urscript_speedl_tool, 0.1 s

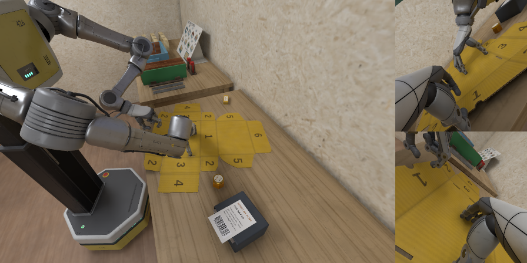R -74 599 587, 11 99 5, 2 -5 100, 104, tips 9 -11 132, 25 108 136, 7 113 135, -11 113 131. L -249 569 672, 25 96 11, -97 25 4, 16, tips 16 -30 122, 17 -77 124, 6 -47 80, -11 -43 72. Base. Camera 614, -4 67 74, 100 6 0

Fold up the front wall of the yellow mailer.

speedl(in_tool([0.001, 0.003, -0.001, 0.00, 0.00, 0.00]), a=5) # right
rq_move(34) # right
set_thumb([0.000, 0.000, 0.000]) # right
set_index([0.000, 0.000, 0.000]) # right
set_middle([0.000, 0.000, 0.000]) # right
set_ring([0.000, 0.000, 0.000]) # right
speedl(in_tool([0.011, 0.016, 0.068, 0.21, 0.46, 0.20]), a=5) # left
rq_move(202) # left
set_thumb([0.000, 0.000, 0.000]) # left
set_index([0.000, 0.000, 0.000]) # left
set_middle([0.000, 0.000, 0.000]) # left
set_ring([0.000, 0.000, 0.000]) # left
set_base([0.000, 0.000, 0.00])
